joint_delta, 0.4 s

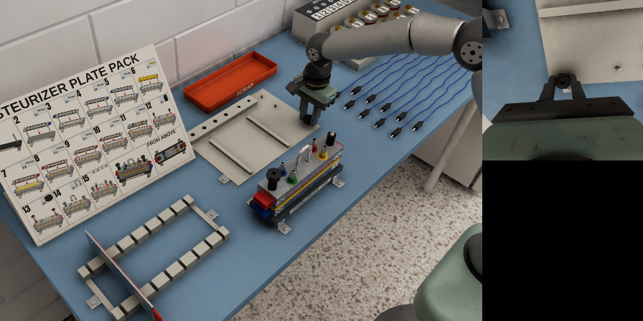R joints 4 36 8 87 -6 58 -85, 615 11 887, -1 0 -100, 100 1 -1, 29. Torso joints 433. Base. Camera 95 825 1724, 47 -50 -73, -70 -71 4

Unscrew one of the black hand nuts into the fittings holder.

R500505500504499491501515 B500500500
